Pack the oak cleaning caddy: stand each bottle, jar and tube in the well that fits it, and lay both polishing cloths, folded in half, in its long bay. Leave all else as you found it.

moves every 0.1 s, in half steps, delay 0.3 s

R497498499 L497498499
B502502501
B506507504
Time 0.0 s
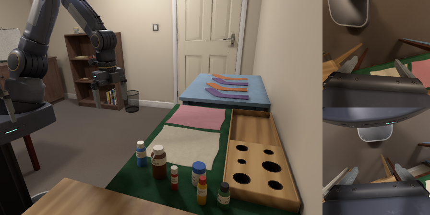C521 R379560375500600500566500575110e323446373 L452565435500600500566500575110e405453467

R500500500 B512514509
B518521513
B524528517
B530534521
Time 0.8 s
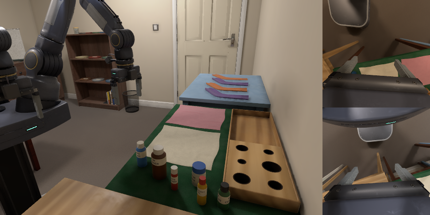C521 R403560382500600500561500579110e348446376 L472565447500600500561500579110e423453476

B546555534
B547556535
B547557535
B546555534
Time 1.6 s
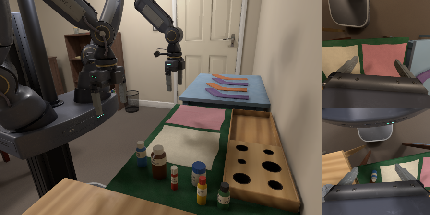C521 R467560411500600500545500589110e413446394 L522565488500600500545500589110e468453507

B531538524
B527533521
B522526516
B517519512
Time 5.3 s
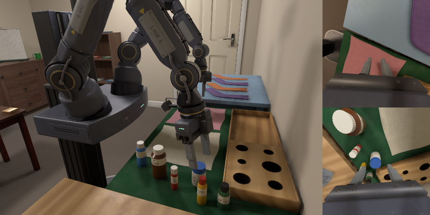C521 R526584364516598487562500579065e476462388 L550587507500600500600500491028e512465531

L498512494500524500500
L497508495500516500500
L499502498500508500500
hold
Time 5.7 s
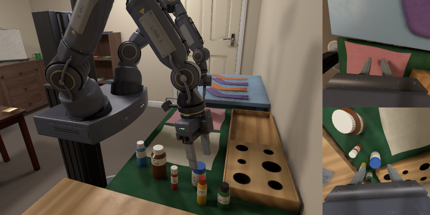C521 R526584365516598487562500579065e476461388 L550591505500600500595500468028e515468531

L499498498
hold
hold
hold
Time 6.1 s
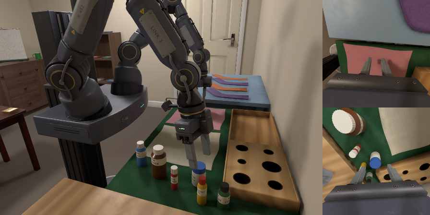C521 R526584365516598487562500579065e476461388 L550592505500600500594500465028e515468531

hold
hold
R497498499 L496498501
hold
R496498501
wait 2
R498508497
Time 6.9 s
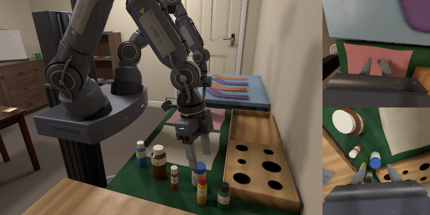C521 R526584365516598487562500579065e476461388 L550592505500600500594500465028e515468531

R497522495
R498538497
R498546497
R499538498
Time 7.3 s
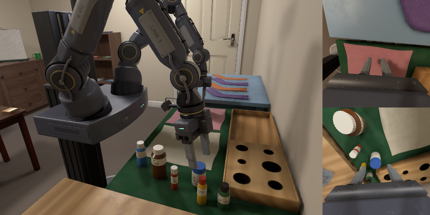C521 R526585364516598487562500579065e477462388 L550592505500600500594500465028e515468531

R497524499
R498514501
R497506499
hold
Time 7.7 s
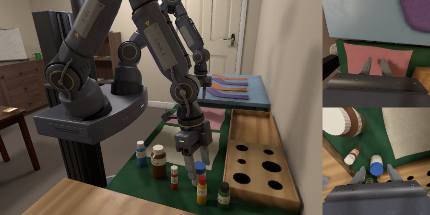C521 R526594364516598487562500579065e482467386 L550592505500600500594500465028e515468531

hold
hold
R498500501500500500466
hold
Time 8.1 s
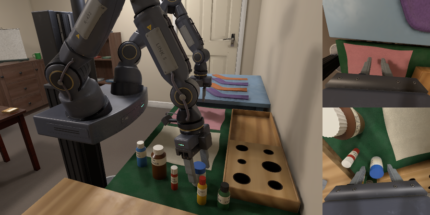C521 R526595364516598487562500579065e483468386 L550592505500600500594500465028e515468531

hold
R499498498
hold
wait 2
R498498501501500497493
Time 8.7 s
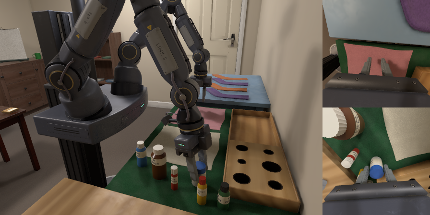C521 R526595364516598487562500579037e483468386 L550592505500600500594500465028e515468531

R498492501
R497478499500500500500
R504456499
R515434497500496500500
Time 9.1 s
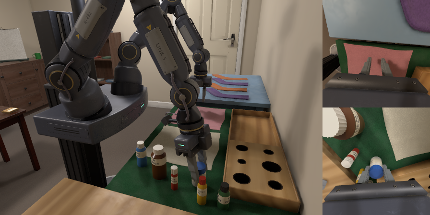C521 R526595364517598487562499578037e482468386 L550592505500600500594500465028e515468531

R533428492500492500500
R557436488500488500500
R576456484500484500500
R585480483500482500500
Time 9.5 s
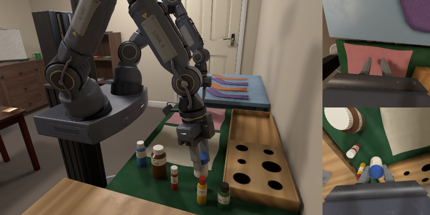C521 R529583363517598488560500580037e476462387 L550592505500600500594500465028e515468531

R585504483500482500500
R575524486501484497500
R551532490501488497500
R527530494
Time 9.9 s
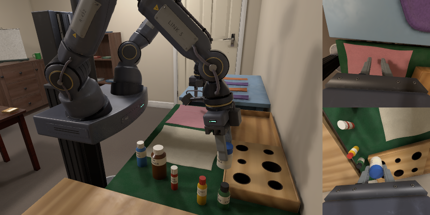C521 R546578360518598490550500587037e481467384 L550592505500600500594500465028e515468531

R509522499499498498500
R501512502
hold
R497498499
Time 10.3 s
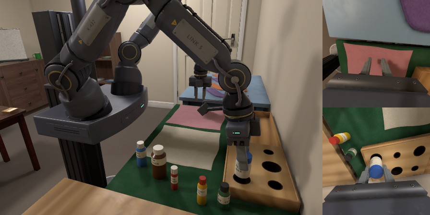C521 R554585358519598491545500589037e487474381 L550592505500600500594500465028e515468531

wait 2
R497500499
R497504499
R496508501
R497508499
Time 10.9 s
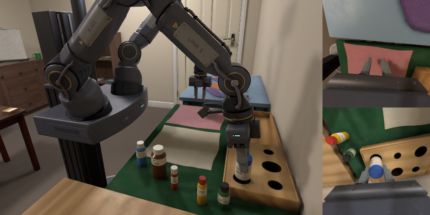C521 R554585359519598491544500590037e487475381 L550592505500600500594500465028e515468531

R497508499
R498508501
R498510501
R497510499
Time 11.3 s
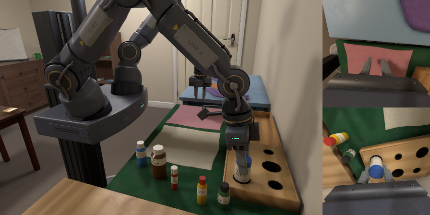C521 R554587358519598491544500590037e488476381 L550592505500600500594500465028e515468531

R497508499
R497508499
R500508500
R500508500
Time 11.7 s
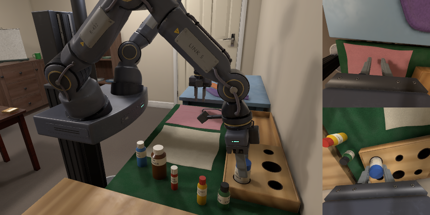C521 R554589359519598491544500590037e489477381 L550592505500600500594500465028e515468531

R498508501
R497510499
R497510499
R497508499
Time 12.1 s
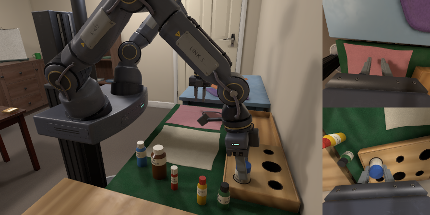C521 R554591359519598491544500590037e490478381 L550592505500600500594500465028e515468531

R498504501
hold
hold
hold
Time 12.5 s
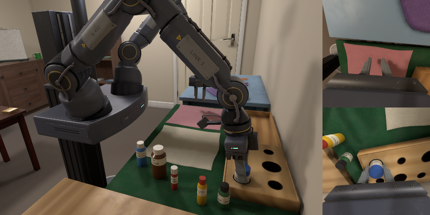C521 R554593359519598491545500590037e491479380 L550592505500600500594500465028e515468531

R497500499500500500517
hold
hold
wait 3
R498494501
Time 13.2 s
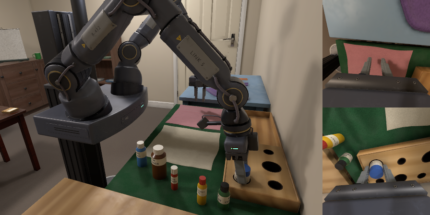C521 R554594359519598491545500590054e491479380 L550592505500600500594500465028e515468531

R497480499
R490464500500498500500
R466446499
R439436503500496500500
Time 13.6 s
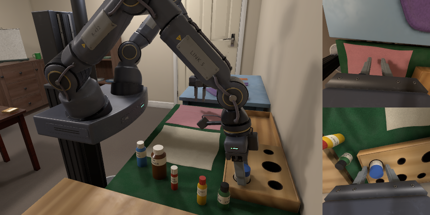C521 R554592359519598491544500590054e490478381 L550592505500600500594500465028e515468531

R415446502500494500500
R396466503500492500500
R386486500501492502500
R385496501501492502500
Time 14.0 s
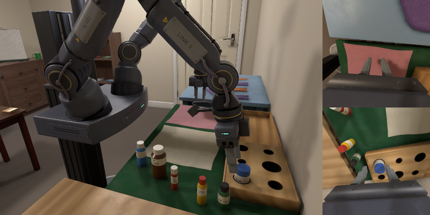C521 R543581359520598491542500591054e479467380 L550592505500600500594500465028e515468531

R389502503501494502500
R399506504498494501500
R426512502498496501500
R453514503501496502500
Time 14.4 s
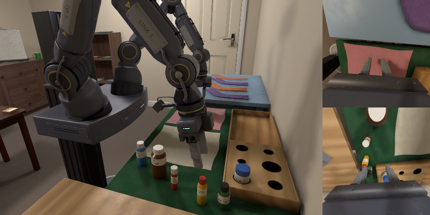C521 R520579359520598493537500593054e464458378 L550592505500600500594500465028e515468531

R478510500
R492504498500500500500
hold
hold
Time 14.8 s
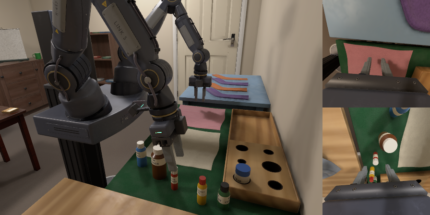C521 R509582360519598493534500594054e460457376 L550592505500600500594500465028e515468531

R497510499500500500491
R496522501
R496538501
R497548499
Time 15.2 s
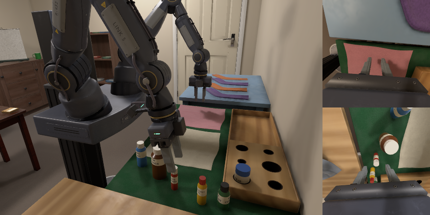C521 R509583359519598493535500594054e461457376 L550592505500600500594500465028e515468531

R497542499
R498528501
R498514501
hold
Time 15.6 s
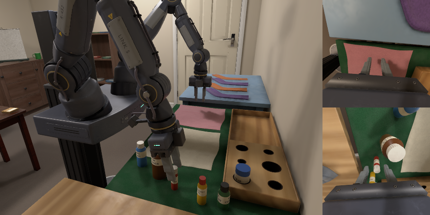C521 R508592359519598493535500594045e468462374 L550592505500600500594500465028e515468531

R500500500
hold
hold
hold
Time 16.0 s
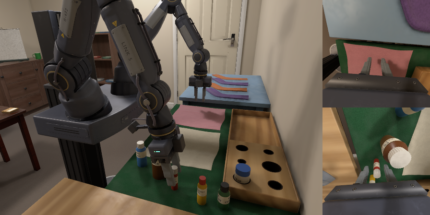C521 R508594360519598493535500594045e469463373 L550592505500600500594500465028e515468531

R497498499500500500467
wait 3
R500500500
hold
hold
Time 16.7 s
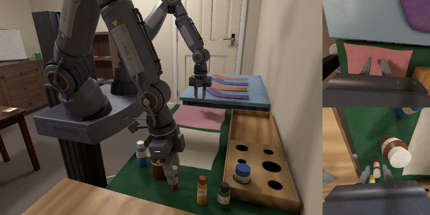C521 R508594359519598493535500594022e469463373 L550592505500600500594500465028e515468531

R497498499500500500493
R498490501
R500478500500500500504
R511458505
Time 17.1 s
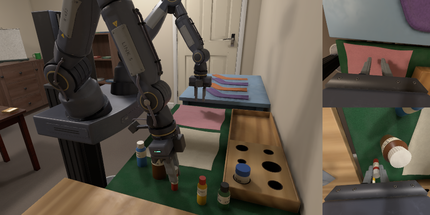C521 R508594359519598493535500594018e469463373 L550592505500600500594500465028e515468531

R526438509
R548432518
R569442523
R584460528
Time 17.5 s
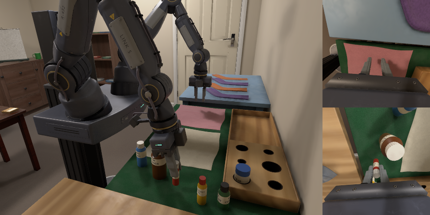C521 R510588360519598493534500594018e466461375 L550592505500600500594500465028e515468531

R593474531
R595488533
R596496531
R592502529
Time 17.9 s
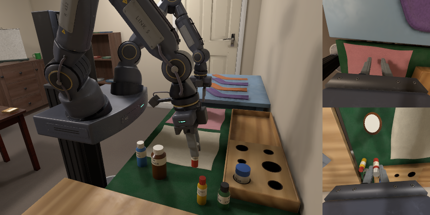C521 R528577366519598493535500594018e468458382 L550592505500600500594500465028e515468531

R591506530
R581514527
R573522525
R557528520
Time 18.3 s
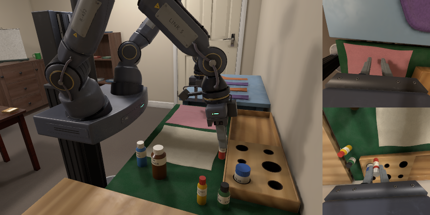C521 R548577372519598493535500594018e480465387 L550592505500600500594500465028e515468531

R532528512
R511520502
R502510499
R499502498
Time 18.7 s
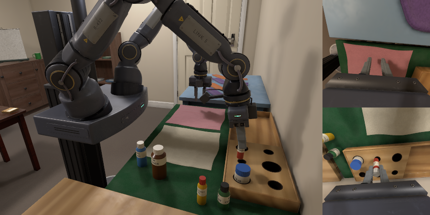C521 R560582377519598493534500594018e490473390 L550592505500600500594500465028e515468531

hold
hold
hold
R500500500
R501504502
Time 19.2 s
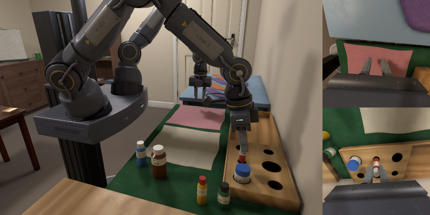C521 R560584377519598493535500594018e491475390 L550592505500600500594500465028e515468531

R501508502
R500508500
R499508498
R499510498
R499500498
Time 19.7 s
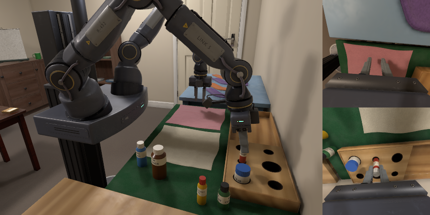C521 R561585377519598493535500594018e491476390 L550592505500600500594500465028e515468531

hold
hold
hold
hold
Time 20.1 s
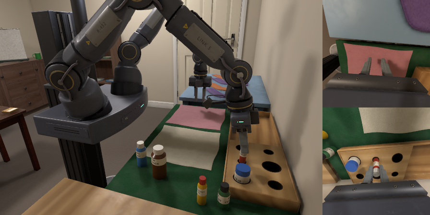C521 R561585377519598493535500594018e492476390 L550592505500600500594500465028e515468531

hold
R499492498
R499490498
R497490499
hold
R497496499
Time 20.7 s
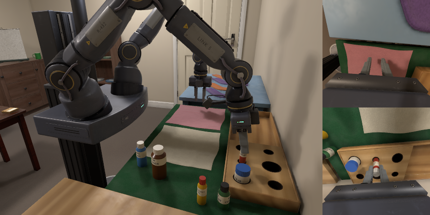C521 R561585377519598493535500594018e491475390 L550592505500600500594500465028e515468531

hold
hold
hold
R498502501
R498504501
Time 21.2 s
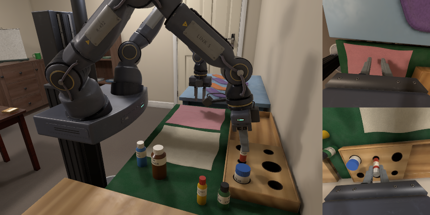C521 R561584377519598493535500594018e491475390 L550592505500600500594500465028e515468531

R499508498
R499508498
R497510499
R497498499
hold
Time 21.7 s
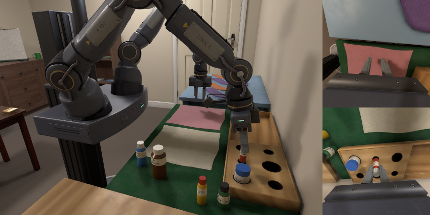C521 R561585377519598493534500594018e491476390 L550592505500600500594500465028e515468531

hold
hold
hold
hold
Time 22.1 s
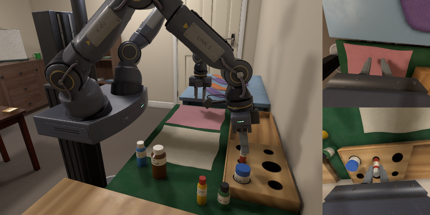C521 R561585377519598493534500594018e491475390 L550592505500600500594500465028e515468531

R500496500
hold
R497494499
R497494499
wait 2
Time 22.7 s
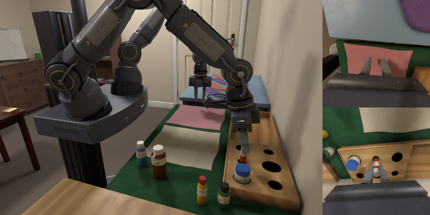C521 R561584377519598493535500594018e491475390 L550592505500600500594500465028e515468531

hold
R497500499
R497504499
R499506498
R499508498
R497508499
